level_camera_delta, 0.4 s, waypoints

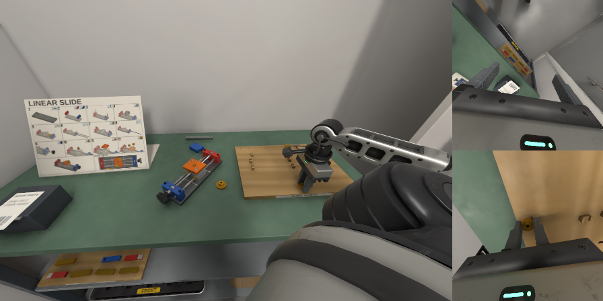R 269 405 354, 0 100 0, -6 0 100, 24. L -451 142 13, 0 100 0, -73 0 -68, 110. Base. Head -43 36. Camera 443, 0 59 81, 100 0 0

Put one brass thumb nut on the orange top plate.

R475478501500511500477 L500500500 B500500500
